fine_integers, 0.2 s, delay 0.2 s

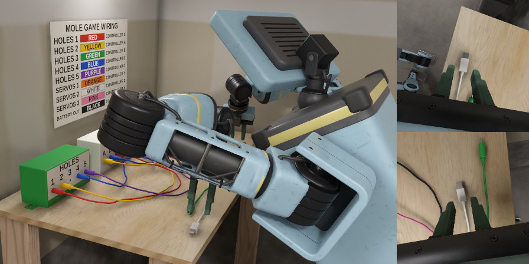R 478 -386 52, 9 -38 -92, -97 -24 0, 28. L 325 184 50, -7 38 -92, 97 22 1, 30. Base. Camera -74 968 506, 45 -85 -30, -87 -48 6
47796,-38642,5215,22475,-17680,4546,2793,32515,18399,5002,-17506,-22070,-3691,3018,0,0,0

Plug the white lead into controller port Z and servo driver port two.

48121,-39426,3026,22567,-17580,4553,2554,32685,18944,2896,-17313,-22115,-3611,2636,-5,1,1
